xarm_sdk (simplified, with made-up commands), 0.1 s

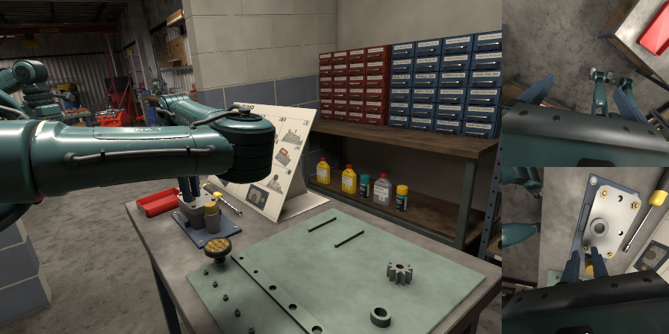R 435 -118 98, 0 0 -100, 99 13 0, 22. L 337 318 214, 0 0 -100, 0 -100 0, 110. Base. Camera 11 -631 376, 75 57 -33, 58 -81 -10
right.set_servo_cartesian([435.1, -117.8, 98.4, -179.8, 0.1, 97.6])
right.set_gripper_position(168)
left.set_servo_cartesian([336.7, 318.5, 213.5, 180.0, 0.1, 0.0])
left.set_gripper_position(850)
base.move(0.0, 0.0, 0.0)

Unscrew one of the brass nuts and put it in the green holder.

right.set_servo_cartesian([435.1, -117.8, 93.9, -179.8, 0.1, 97.5])
right.set_gripper_position(137)
left.set_servo_cartesian([336.8, 318.5, 213.5, 180.0, 0.1, 0.0])
